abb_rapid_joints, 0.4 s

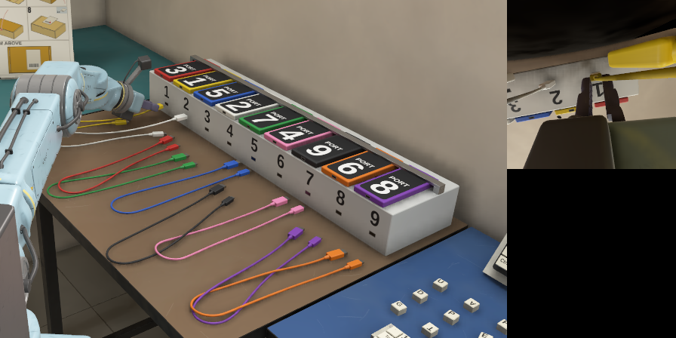R joints -2 78 -1 35 -85 47 -99, 902 -99 36, 64 -61 -46, 68 73 -2, 15. Torso joints 459. Base. Camera -579 -297 679, 88 -3 -47, 0 -100 6
MoveAbsJ [-1.8,78.1,-1.3,35.0,-84.9,46.7,-99.3], vmax, fine, tool0;
g_MoveTo 14.6;
Set_torso [458.6];
Set_base [0.0,0.0,0.0];

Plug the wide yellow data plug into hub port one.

MoveAbsJ [-1.1,79.9,-0.6,31.2,-84.0,47.0,-101.8], vmax, fine, tool0;
g_MoveTo 0.0;
